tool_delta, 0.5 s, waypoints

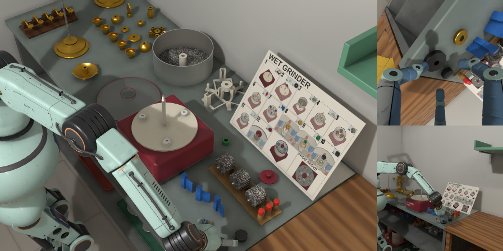R 79 1314 789, 39 80 46, 51 -60 62, 64, tips 0 -32 147, 38 22 146, -38 22 147. Base. Camera 1365, 0 73 69, 100 0 0

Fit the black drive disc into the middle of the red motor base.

R500500500500500500484t500527487i501501500m499501500
